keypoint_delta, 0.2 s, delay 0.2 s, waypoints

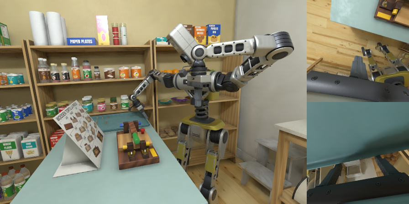R -91 413 1396, 48 86 13, -26 0 97, 90. L 186 152 669, 0 100 0, -28 0 96, 0. Base. Camera 439, -1 20 98, 100 4 0

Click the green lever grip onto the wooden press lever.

R474501494500499499499501499 L501501500498499500498499500 B500500500
